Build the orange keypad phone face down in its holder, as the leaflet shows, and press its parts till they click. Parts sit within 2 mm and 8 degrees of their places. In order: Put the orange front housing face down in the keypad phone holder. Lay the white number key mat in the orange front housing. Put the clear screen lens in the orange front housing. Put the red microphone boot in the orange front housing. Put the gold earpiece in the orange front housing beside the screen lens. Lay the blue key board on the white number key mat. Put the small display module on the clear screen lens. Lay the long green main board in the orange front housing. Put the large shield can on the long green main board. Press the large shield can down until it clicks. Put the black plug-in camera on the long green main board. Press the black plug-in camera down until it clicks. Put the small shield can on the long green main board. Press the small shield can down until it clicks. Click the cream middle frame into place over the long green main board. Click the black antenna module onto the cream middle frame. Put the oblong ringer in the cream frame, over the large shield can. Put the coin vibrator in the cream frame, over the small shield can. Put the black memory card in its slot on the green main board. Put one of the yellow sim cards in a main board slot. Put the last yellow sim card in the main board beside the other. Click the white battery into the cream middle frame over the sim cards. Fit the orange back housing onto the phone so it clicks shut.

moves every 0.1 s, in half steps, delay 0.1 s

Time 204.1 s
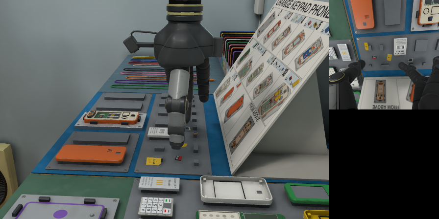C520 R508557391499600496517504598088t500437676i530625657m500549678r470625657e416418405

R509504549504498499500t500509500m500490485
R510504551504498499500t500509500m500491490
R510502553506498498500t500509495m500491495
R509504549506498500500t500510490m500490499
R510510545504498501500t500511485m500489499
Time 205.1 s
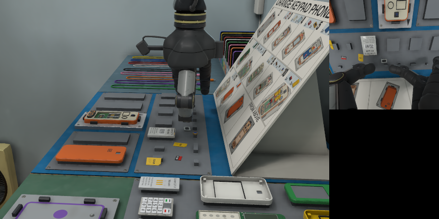C520 R512562412500600502514498599031t500467658i530625657m500521660r470625657e421421411

R499504498t500506501
Rt500506500
R500500500t500505500
Rt500501500
Rt500502499i500498502m500494498r500498502
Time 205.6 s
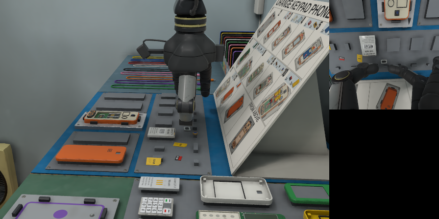C520 R512563412501600503514497599021t500476658i530625657m500520660r470625657e421422411

R500500500t500501500i500501500m500499500r500500499
Rt500502499i500500501m500498499r500499500
Rt500502500i500500499m500503501r500501499
hold
R500502500i500501499
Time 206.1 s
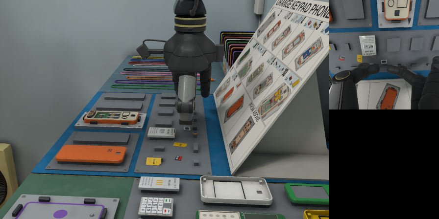C520 R512563412501600503514497599017t500477658i530624658m500517659r470624657e421422411

R500510500
R500518500
R500524500
R501524502
R501520502
